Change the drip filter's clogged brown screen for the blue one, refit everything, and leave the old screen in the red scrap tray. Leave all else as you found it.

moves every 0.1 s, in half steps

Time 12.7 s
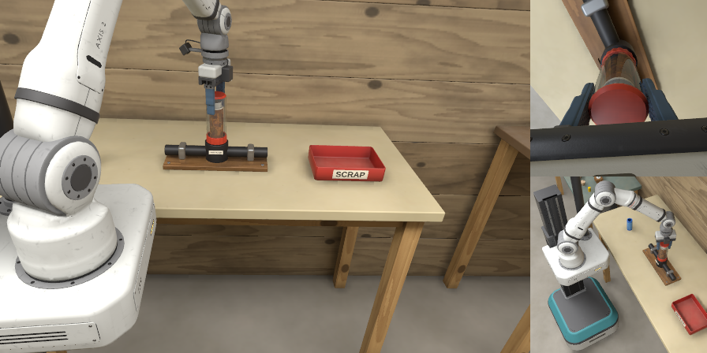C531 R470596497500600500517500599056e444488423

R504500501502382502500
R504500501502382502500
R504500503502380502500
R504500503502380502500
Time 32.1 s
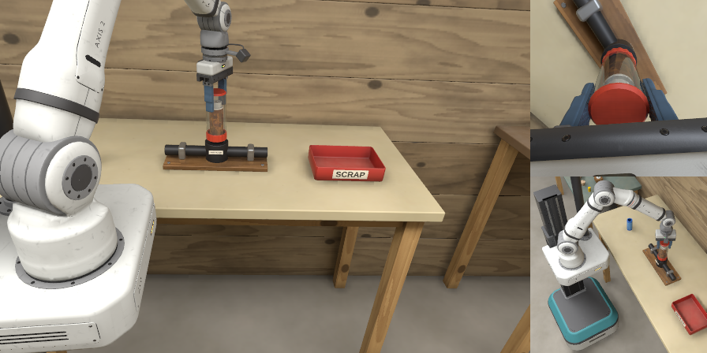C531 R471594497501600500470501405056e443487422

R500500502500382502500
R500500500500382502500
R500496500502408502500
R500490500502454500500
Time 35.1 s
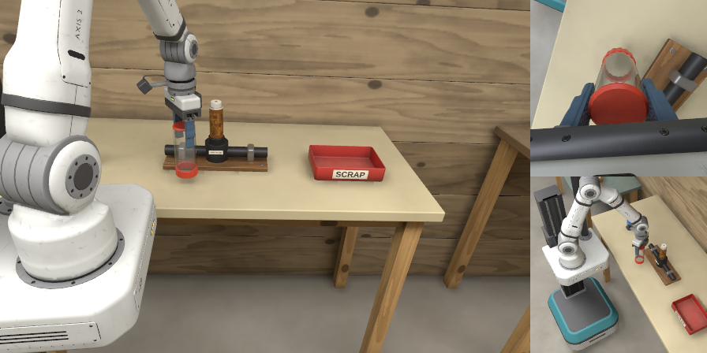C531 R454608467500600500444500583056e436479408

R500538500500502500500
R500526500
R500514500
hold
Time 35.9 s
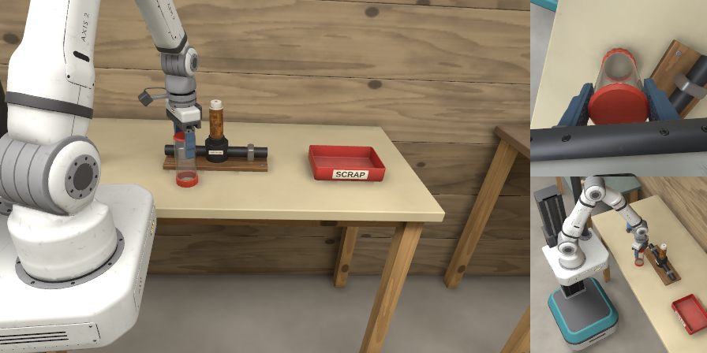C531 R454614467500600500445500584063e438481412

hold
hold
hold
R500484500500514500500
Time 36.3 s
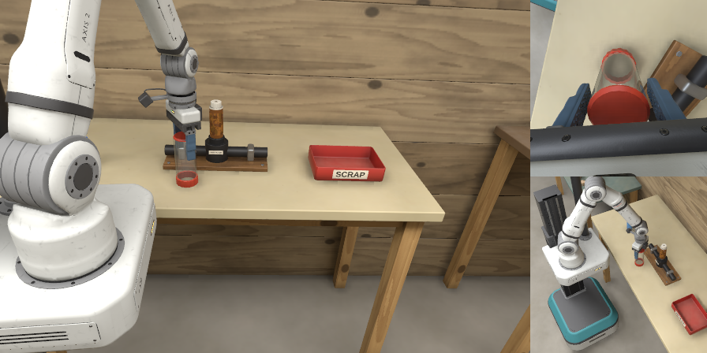C531 R453614467500600500446500584067e438481413

R500458500500540500500
R502432500500568500500
R501416504500592500500
R511408520500606500500
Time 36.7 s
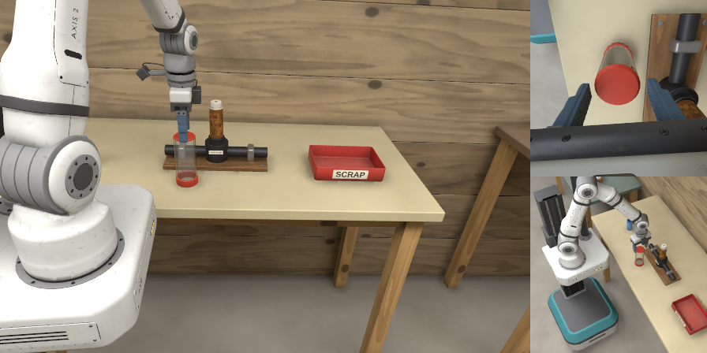C531 R454602467500600500488500599067e435477404

R524408541500612502500
R538418565500614502500
R549436583498614500500
R553458592498614500500
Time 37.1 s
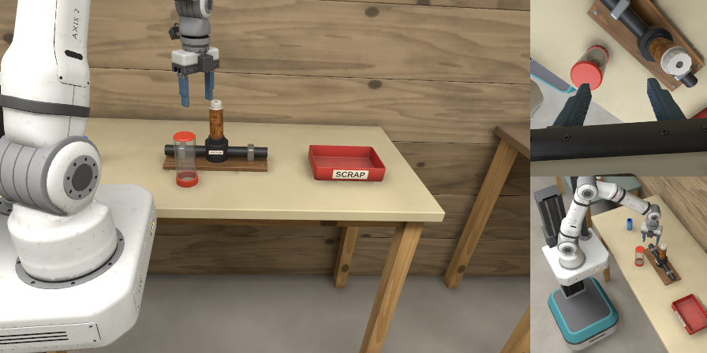C531 R462583482500600500573500569067e436477404

R553482594498614500500
R545502579500604500500
R532522552500586498500
R516524525500558498500
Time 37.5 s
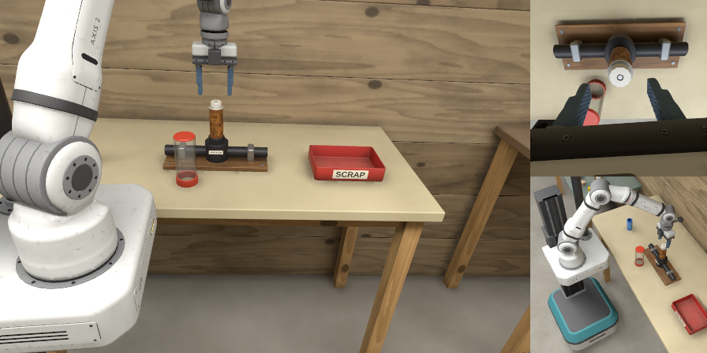C531 R470585497500600499600500506067e442484417

R505514509
R500504502502506500500
hold
hold
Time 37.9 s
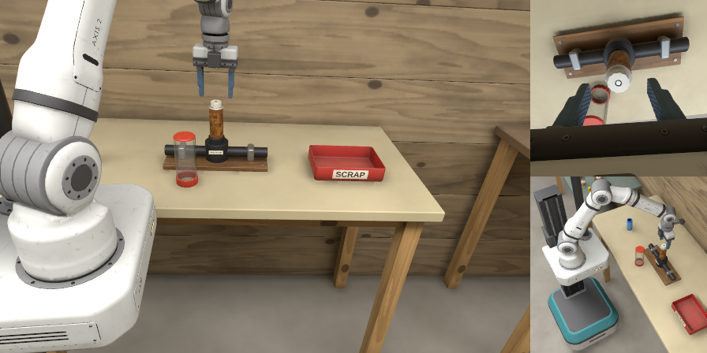C531 R471586497500600500600500500067e443485419

R500524500500498500483
R500542500500500500460
R500534500500500500460
R500512500500500500460
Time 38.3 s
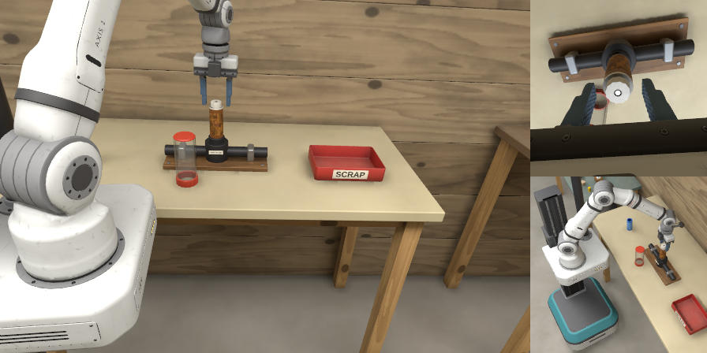C531 R471592497500600500600500500050e443487421

R498500498500500500460
R500500500500500500460
R500500500500500500464
hold
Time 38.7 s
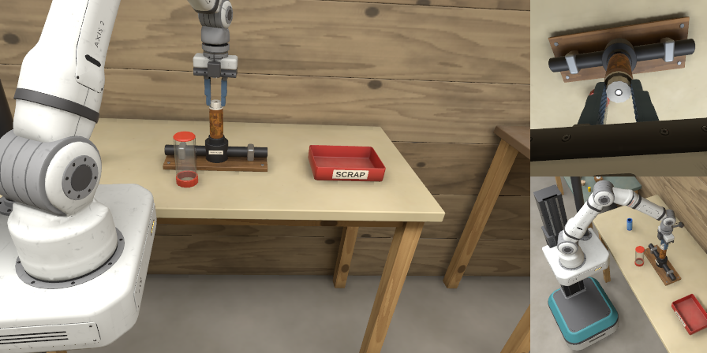C531 R470592497500600500600500500029e444487421

hold
R500500500500492500500
R500500500500452498500
R500500500500408498500
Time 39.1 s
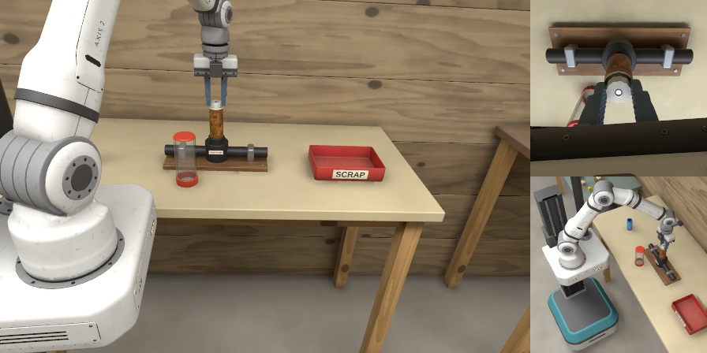C531 R470592497500600500599500514029e443487421

R502500500500388500500
R502500500502384500500
R502500500502382500500
R502500500502382500500
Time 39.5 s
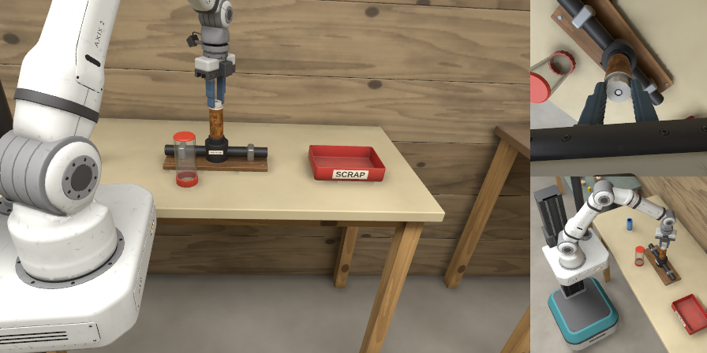C531 R470592497500600500546500589029e443487421

R502500500502384500500
R502500500502384500500
R502500500502382498500
R502500500502382498500
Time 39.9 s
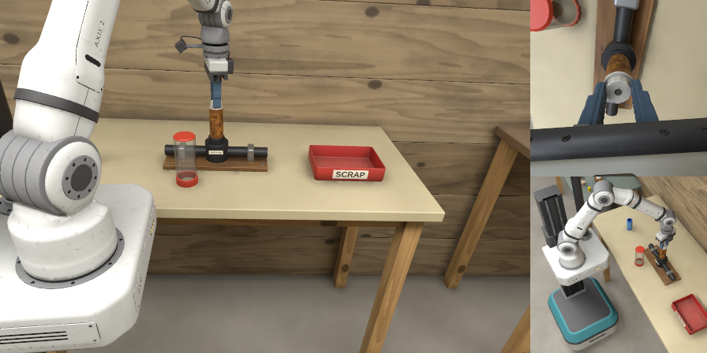C531 R470592497500600500463500593029e443487421

R502500500502382500500
R502500500502384500500
R502500500502384500500
R502500500502382500500
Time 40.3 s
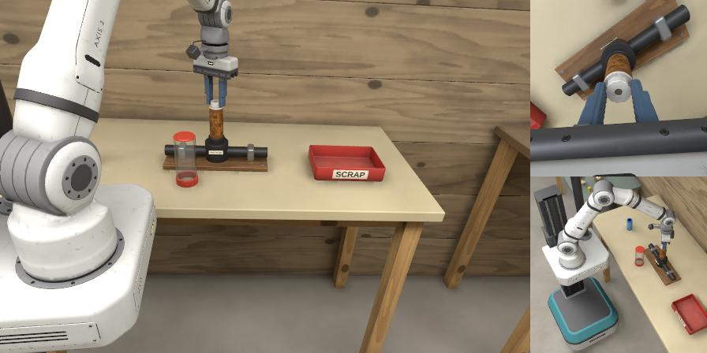C531 R470592497500600500406500533029e443487421

R502500502502382500500
R502500502502384500500
R502500502502384500500
R500500502502382500500
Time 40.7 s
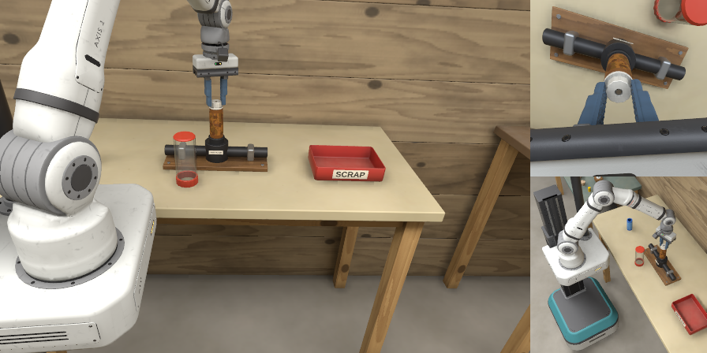C531 R471592497500600500413500450029e443487421

R500500502502382500500
R500500500502382500500
R500500500502384500500
R500500500502384500500
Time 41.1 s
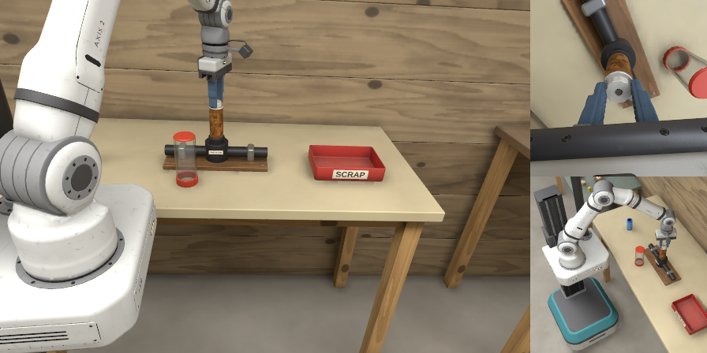C531 R471592497500600500481500402029e443487421

R500500500502382500500
R500500500502390500500
R500500500502430500500
hold
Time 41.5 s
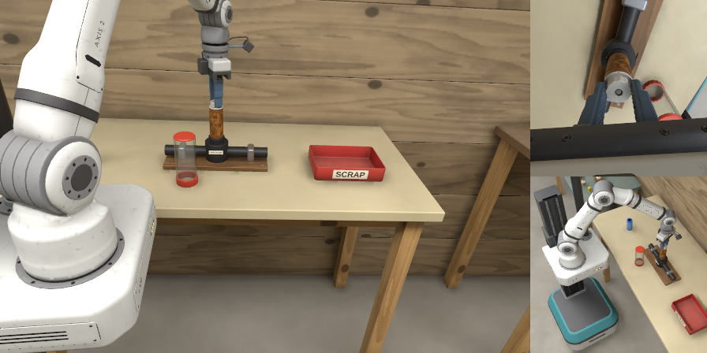C531 R471592497500600500542500409029e443487421

hold
hold
R500500500500500500510
hold
hold
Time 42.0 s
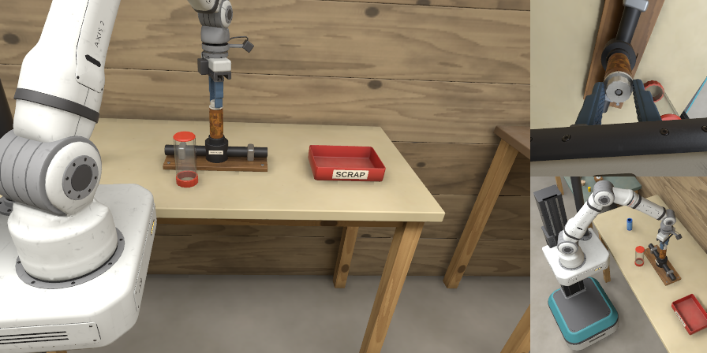C531 R471592497500600500543500410033e443487421

hold
hold
hold
R500498500500526500500
R500498500500570500500
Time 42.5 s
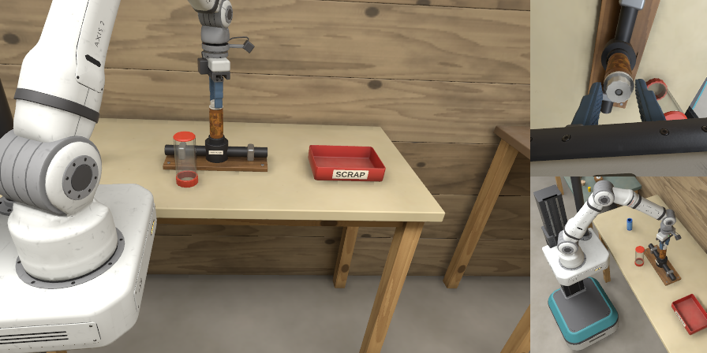C531 R471592497500600500530500405039e443487421

R500500500500604500500
R500500500500616500500
R500500500500616500500
R500500500498616500500
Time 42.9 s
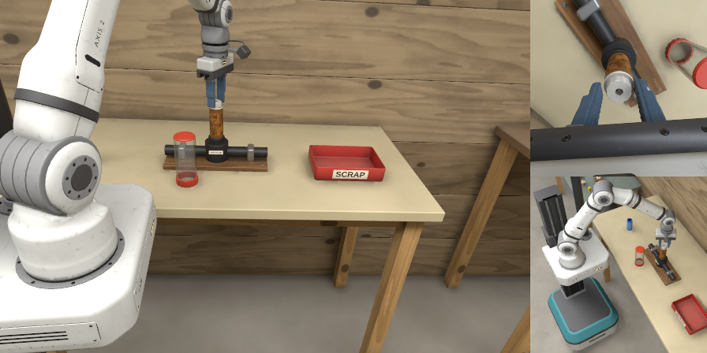C531 R471592497500600500449500414039e443487421

R500500500498616500500
R500500500498618500500
R500500500500618500500
R500500500500616500500
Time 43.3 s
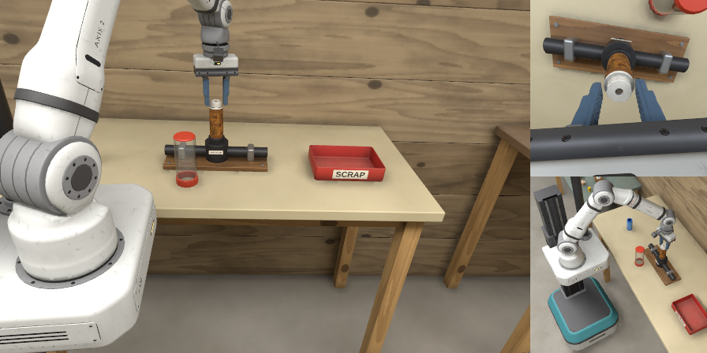C531 R471592497500600500402500482039e443487421

R500500500500616500500
R500498500500616500500
R500498500500618500500
R500500500500618502500
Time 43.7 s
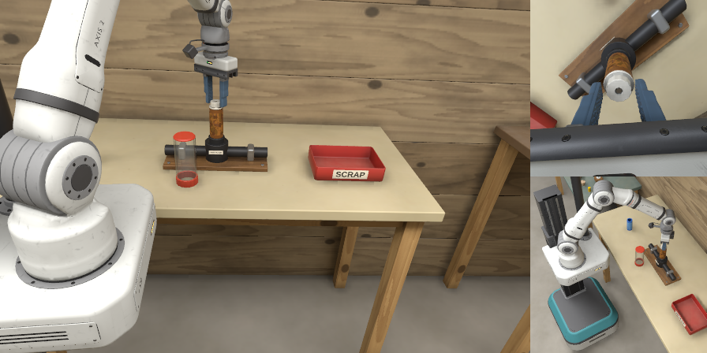C531 R471592497500600500422500563039e443487421

R500500500500616502500
R500500500498616500500
R500500500498616500500
R498500500500616500500
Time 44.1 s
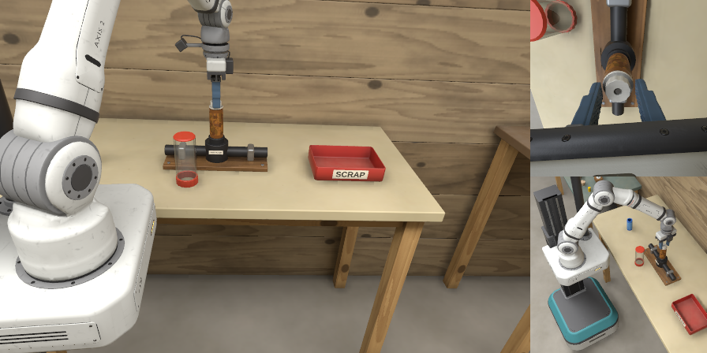C531 R471592497500600500485500599039e443487421

R500500498500618500500
R500498500500618500500
R500500500500616500500
R500500500500616500500
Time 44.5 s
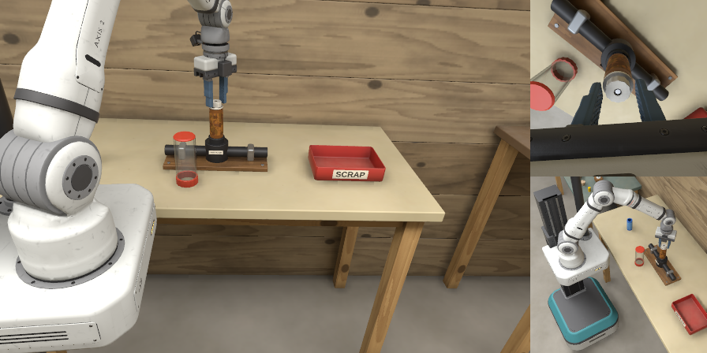C531 R471592497500600500565500576039e443487421

R500500500500592500461
R500500500500546500500
hold
hold
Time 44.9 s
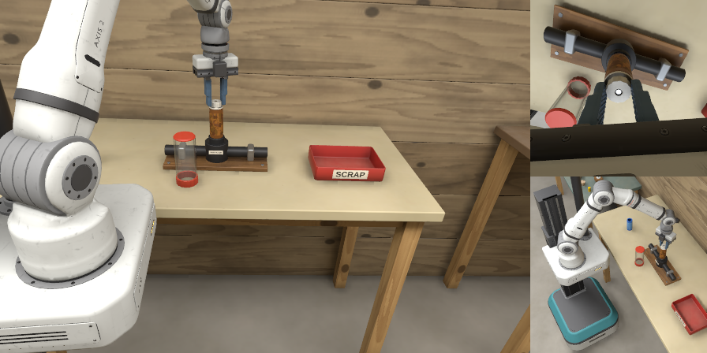C531 R470592497500600500590500543029e443487421

hold
R500500500500500500500
R500500500500474500500
R500500500500428500500
R500500500500396500500
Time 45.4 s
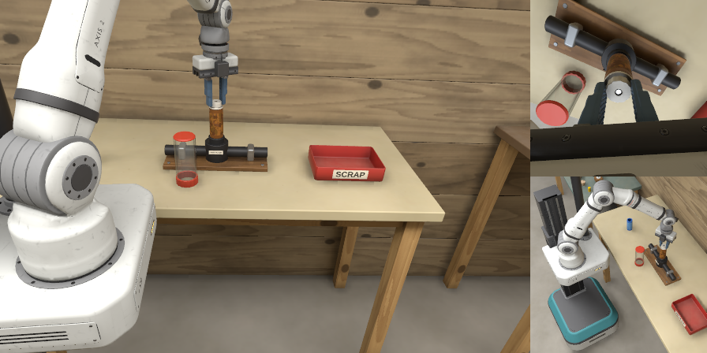C531 R470592497500600500578500563029e443487421

R500500500500386500500
R500498500500384500500
R502498500502382500500
R502500500502382500500
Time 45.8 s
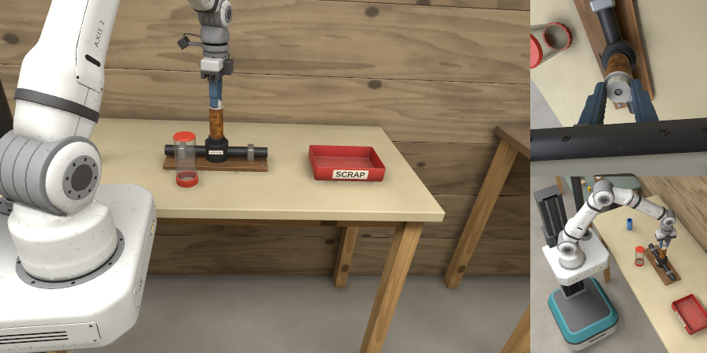C531 R470592497500600500505500600029e443487421

R502500500502384500500
R502500500502384500500
R502500500502382500500
R502500500502382500500
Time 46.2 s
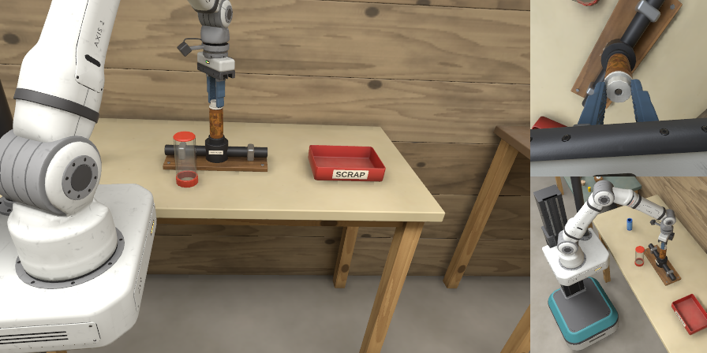C531 R470592497500600500427500569029e443487421

R502500500502384500500
R500500500502384500500
R500498500502382500500
R500498500502382500500
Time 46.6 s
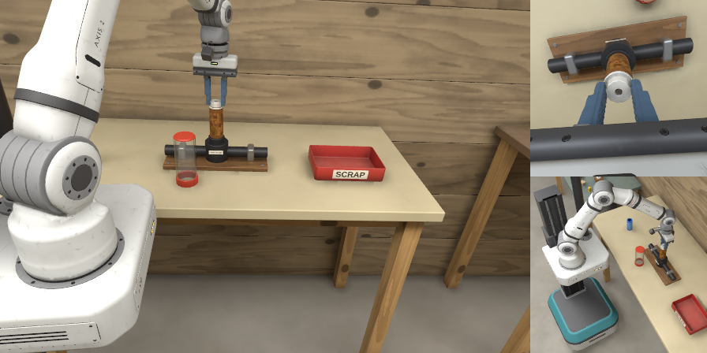C531 R471592497500600500400500490029e443487421

R500498500502384500500
R500498500502384500500
R500498500500384500500
R500498500500382500500
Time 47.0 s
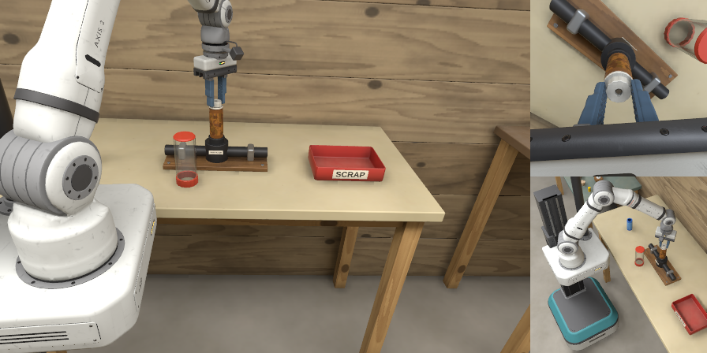C531 R471592497500600500442500419029e443487421

R500498500502382500500
R500498500502384500500
R500500500502384500500
R500500500502408500500
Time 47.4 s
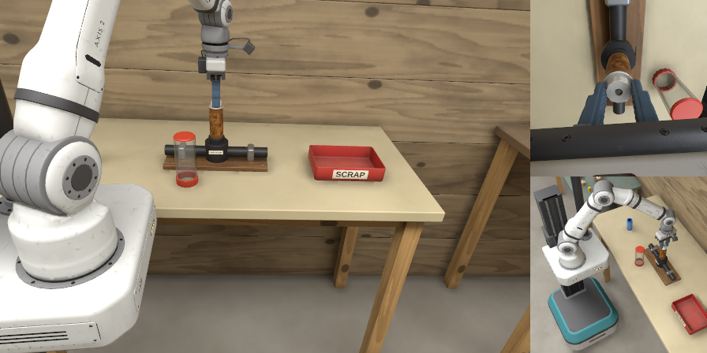C531 R471592497500600500523500403029e443487421

R500500500502454500500
hold
hold
R500500500502500500510
hold
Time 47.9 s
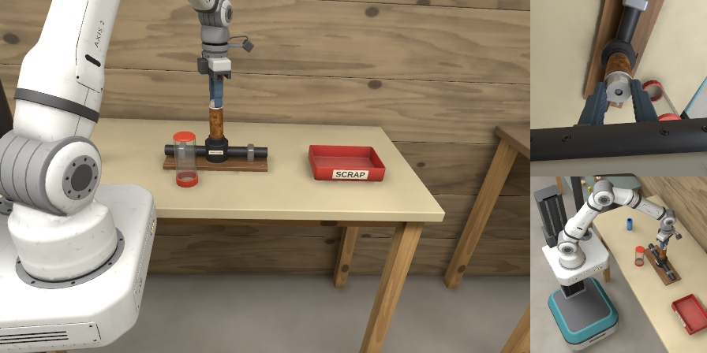C531 R471592497500600500543500410029e443487421

hold
R500500500500500500500
R500498500500508500500
R500498500500548500500
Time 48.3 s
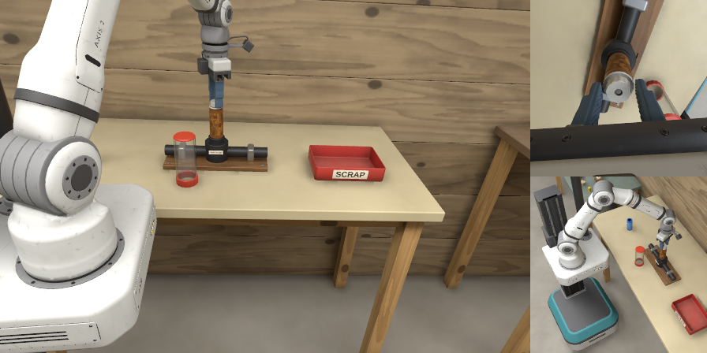C531 R471592497500600500541500409039e443487421

R500500500500590500500
R500500500500612500500
R500500500500616500500
R500500500498616500500
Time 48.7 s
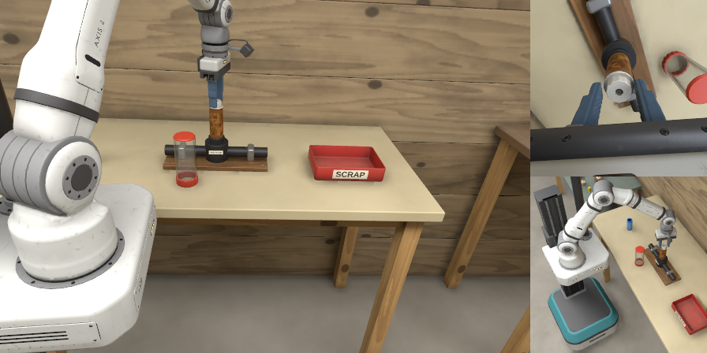C531 R471592497500600500469500405039e443486420

R500500500498616500500
R500500500500618500500
R500498500500618500500
R500498500500616500500
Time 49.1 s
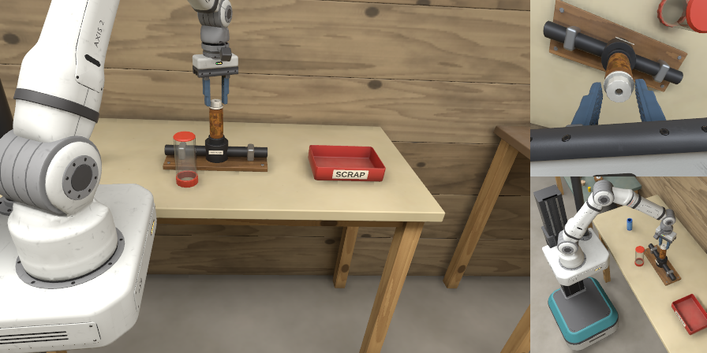C531 R471591497500600500408500462039e443487420

R500500500500616502500
R500500500500616502500
R500500500498616500500
R500500500498616500500
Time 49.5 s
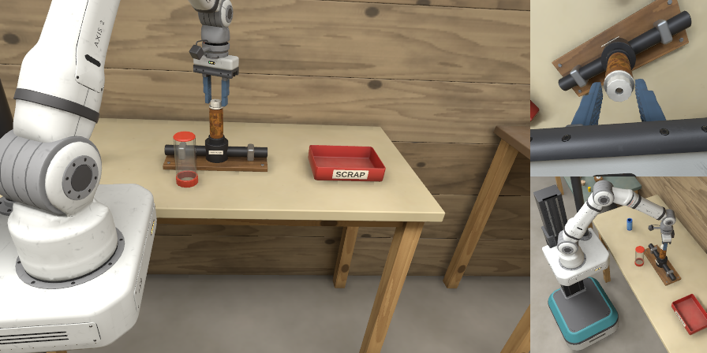C531 R471591497500600500406500535039e443487421

R500500500500618500500
R500500498500618500500
R500500500500616500500
R500500500500616500500
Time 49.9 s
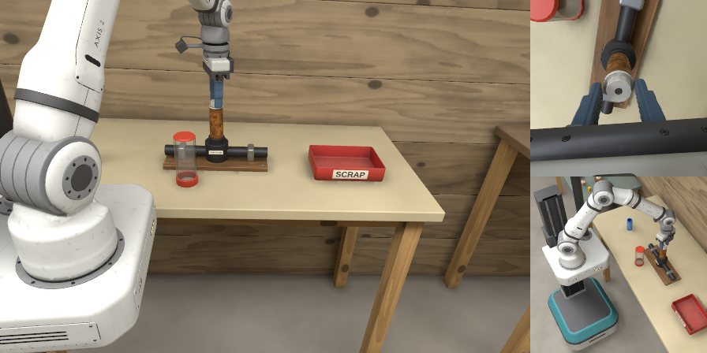C531 R471592497500600500475500597039e443487421

R500500500500618500500
R500500500500618502500
R498500500500616502500
R500498500498616500500
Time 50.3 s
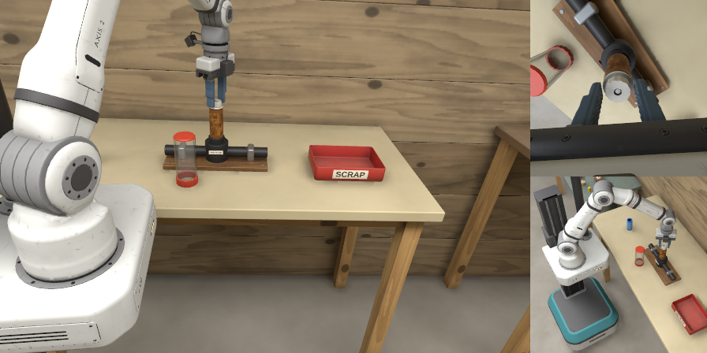C531 R471592497500600500557500582039e443487421

R500498500498608500461
R500500500500570500500
hold
R500500500500504500500
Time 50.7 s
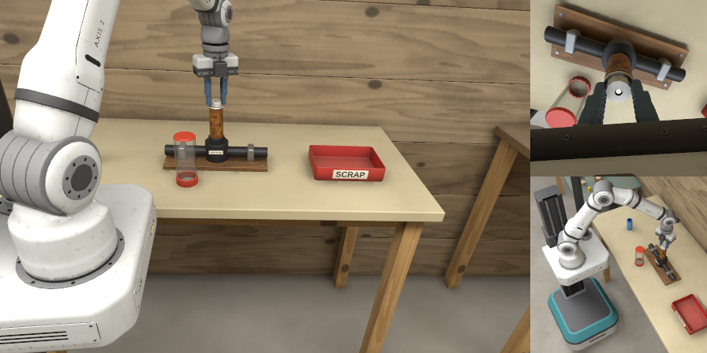C531 R470592497500600500590500543029e443487421

hold
hold
R500500500500492500500
R500498500500452500500
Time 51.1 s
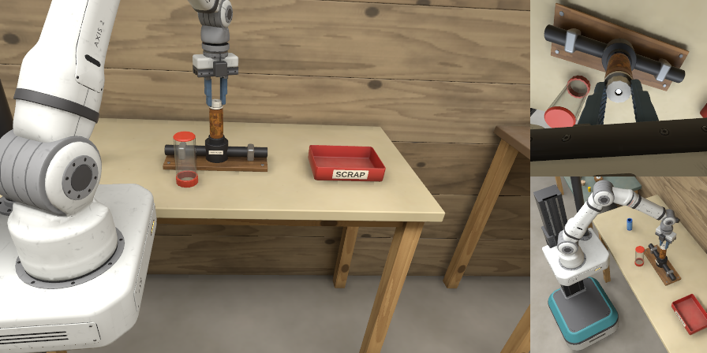C531 R470592497500600500588500548029e443487421

R500498500500408500500
R500498500500388500500
R500498500502384500500
R500498500502382500500
